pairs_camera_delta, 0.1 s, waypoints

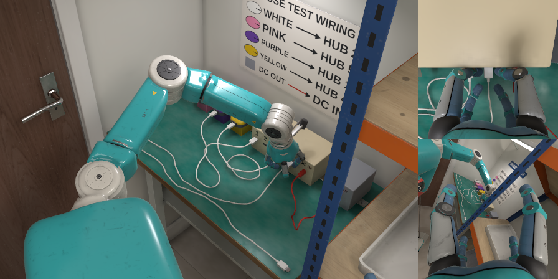R 209 248 660, -17 -55 82, 98 -5 18, 126, tips 0 -73 123, 72 0 123, 0 72 123, -72 0 123. L 214 72 1326, 21 54 81, 98 -11 -18, 35, tips 0 24 123, 22 0 123, 0 -24 123, -24 0 122. Base. Camera 1011, 0 -73 -68

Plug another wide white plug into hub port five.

R: position x=+0 y=+0 z=-1 rotation rx=-0.1 ry=+0.0 rz=+0.0 | L: position x=+0 y=-2 z=-2 rotation rx=+0.2 ry=+0.3 rz=-0.2 grip=+1 thumb thumb_x=+0 thumb_y=+0 thumb_z=-1 index index_x=+3 index_y=+0 index_z=+1 middle middle_x=+0 middle_y=+0 middle_z=+0 ring ring_x=+0 ring_y=+0 ring_z=+1 | base forward=-1 left=+0 turn_left=+0.0
